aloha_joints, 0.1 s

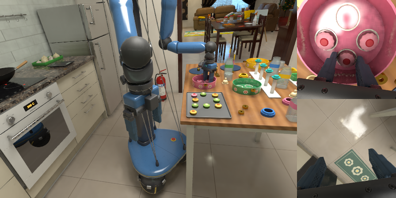R joints 37 29 85 0 -114 -37, 491 -525 201, 0 0 -100, 0 100 0, 94. L joints 11 -18 110 0 -92 57, 317 262 23, 0 0 -100, -93 37 0, 43. Torso joints 803. Base. Camera 800 -799 519, -63 61 -48, 73 68 -10
[0.195, -0.316, 1.928, 0.001, -1.610, 0.992, 0.45, 0.645, 0.510, 1.481, 0.000, -1.991, -0.645, 1.00, 0.803, 0.000, 0.000, 0.000]

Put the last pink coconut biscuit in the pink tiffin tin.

[0.189, -0.318, 1.966, 0.001, -1.647, 0.998, 0.45, 0.645, 0.510, 1.481, 0.000, -1.991, -0.645, 1.00, 0.803, 0.000, 0.000, 0.000]
